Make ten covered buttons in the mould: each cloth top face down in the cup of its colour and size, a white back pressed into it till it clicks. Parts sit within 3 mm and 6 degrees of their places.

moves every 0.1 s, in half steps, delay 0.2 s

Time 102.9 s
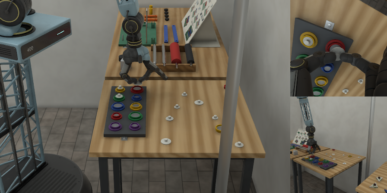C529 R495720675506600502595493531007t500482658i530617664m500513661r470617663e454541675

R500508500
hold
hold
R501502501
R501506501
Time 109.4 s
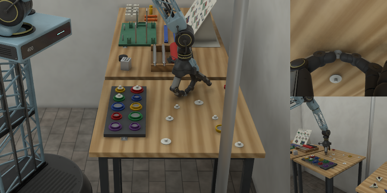C529 R548732670505600504578494562007t500482659i530625657m500513661r470625657e476569668

R497464500t500502499i500495504m500498499r500496504
R483452497
R463450490
R435456481i500498502r500501499
R413466475
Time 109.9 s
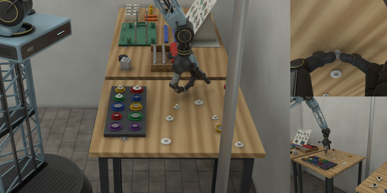C529 R546725669505600504578494562008t500482658i530617663m500513660r470618663e471562667

R393480471
R382492468i500502499
R375500467
R376500468
R388500471
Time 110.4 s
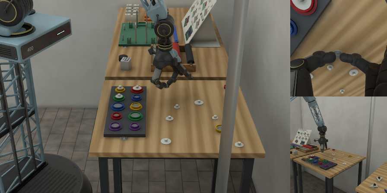C529 R524719663506600504578493562008t500482658i530617664m500513660r470616664e461550663

R405500475
R428504479
R452510487
R475520494
R493526498
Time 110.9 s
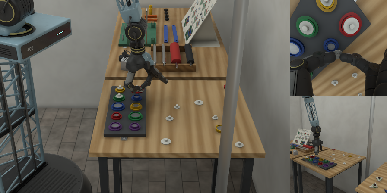C529 R497719656506600504578493562008t500482658i530617663m500513660r470616665e452542656

R500520500
hold
hold
hold
R501504499
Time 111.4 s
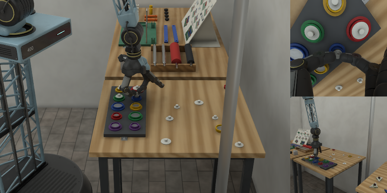C529 R494724655505600504578494562008t500482658i530617663m500513660r470616665e455545654

R501508499
R500510500
R500510500
hold
hold
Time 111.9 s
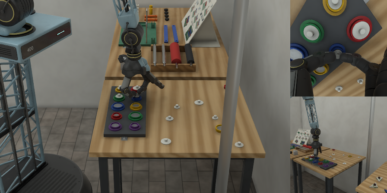C529 R494725655505600504578494562008t500482658i530617663m500513660r470616665e456546654

hold
Rt500501500m500499500r500502499
R500498500t500499500i500501500m500499500r500501500
Ri500501500m500501500
Rt500499500
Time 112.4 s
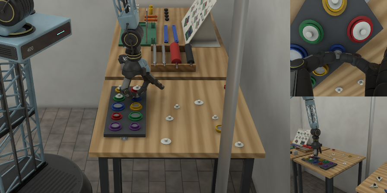C529 R494726655505600504578494562008t500482658i530617663m500513660r470616664e456546654

Rt500499500m500502500r500499501
R500498500t500498500i500499501
R499492499t500495500m500505500
R494486497t500497500i500503498m500506500r500504497
R489486491i500505496r500506495
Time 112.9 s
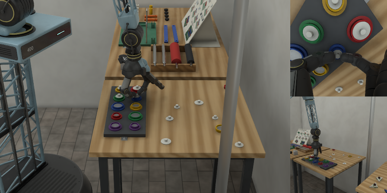C529 R494725655505600504578494562011t500480658i530618663m500515660r470616665e456546654

R485492487i500506495r500507494
R483498485
R485502487i500503497r500504496
R490510493
R497518497i500502498r500503497
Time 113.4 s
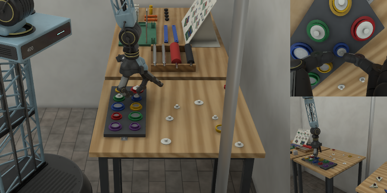C529 R492723653505600504578494562020t500477658i530623659m500520660r470621660e453544652

R501528501i500504496r500505496
R501534501
R499530499i500504496m500503505
Ri500504496m500505509r500501499
Rm500506512
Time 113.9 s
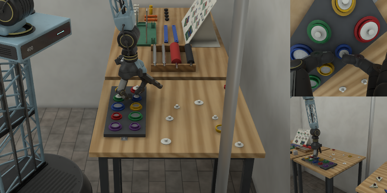C529 R491726652506600504578493562016t500477658i530622660m500517653r470624658e455546651

Rm500507513
R494520497m500508514
R494506497m500509515
R500490497m500510516
R516474499m500511514
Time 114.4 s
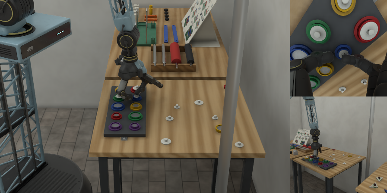C529 R491726652507600504578492562016t500477658i530622660m500517653r470625657e455546650

R538466500m500511510
R569474501m500508504e505498523
R592488498m500496494e525516521
R615498499m500493491
R629500497
